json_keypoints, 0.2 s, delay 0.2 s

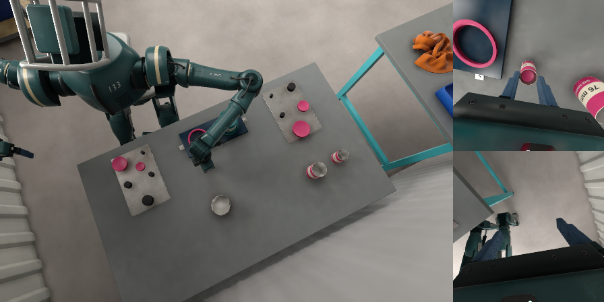R 281 -399 168, 0 0 -100, 0 -100 0, 110. L 352 333 74, 0 0 -100, 92 39 0, 36. Base. Camera 590 399 1146, -25 3 -97, 9 100 0
{"right": {"points": [281.1, -399.3, 287.9, 281.1, -334.3, 167.9, 281.1, -464.3, 167.9]}, "left": {"points": [351.6, 332.5, 194.2, 377.8, 343.6, 74.2, 326.0, 321.6, 74.1]}, "base": [0.0, 0.0, 0.000]}

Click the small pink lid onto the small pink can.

{"right": {"points": [281.0, -399.3, 288.0, 281.0, -334.3, 168.0, 281.0, -464.3, 167.9]}, "left": {"points": [351.2, 332.5, 201.2, 376.5, 343.1, 81.4, 327.2, 322.1, 81.1]}}
